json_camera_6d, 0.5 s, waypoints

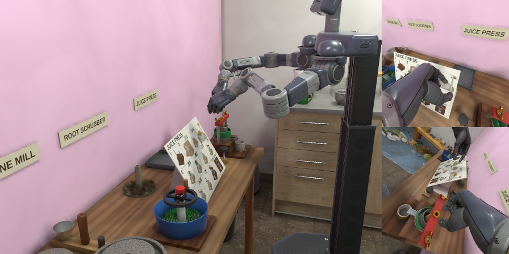R 175 -113 1884, 4 95 30, -40 29 -87, 11, tips 15 29 125, 15 65 126, 7 44 74, -10 40 66, -22 39 60. L 113 -77 1620, -18 65 73, 92 -15 36, 15, tips 15 -26 125, 15 -68 126, 6 -44 74, -10 -40 66, -21 -39 60. Base. Camera 725, -4 -95 -30
{"right": {"position": [0.175, -0.113, 1.884], "rotation": [0.917, 0.082, -0.391, -0.397, 0.289, -0.871], "gripper": 0.011, "thumb": [0.015, 0.029, 0.125], "index": [0.015, 0.065, 0.126], "middle": [0.007, 0.044, 0.074], "ring": [-0.010, 0.040, 0.066], "little": [-0.022, 0.039, 0.060]}, "left": {"position": [0.113, -0.077, 1.620], "rotation": [-0.347, -0.741, 0.575, 0.920, -0.152, 0.360], "gripper": 0.015, "thumb": [0.015, -0.026, 0.125], "index": [0.015, -0.068, 0.126], "middle": [0.006, -0.044, 0.074], "ring": [-0.010, -0.040, 0.066], "little": [-0.021, -0.039, 0.060]}, "base": [0.000, 0.000, 0.000]}

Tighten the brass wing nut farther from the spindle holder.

{"right": {"position": [0.189, -0.114, 1.922], "rotation": [0.982, -0.092, 0.163, 0.183, 0.288, -0.940], "gripper": 0.010, "thumb": [0.015, 0.029, 0.125], "index": [0.015, 0.064, 0.125], "middle": [0.006, 0.044, 0.074], "ring": [-0.010, 0.040, 0.066], "little": [-0.021, 0.039, 0.059]}, "left": {"position": [0.113, -0.077, 1.620], "rotation": [-0.347, -0.741, 0.575, 0.920, -0.152, 0.360], "gripper": 0.015, "thumb": [0.015, -0.025, 0.125], "index": [0.015, -0.068, 0.126], "middle": [0.006, -0.044, 0.073], "ring": [-0.010, -0.041, 0.065], "little": [-0.021, -0.039, 0.060]}, "base": [0.000, 0.000, 0.000]}
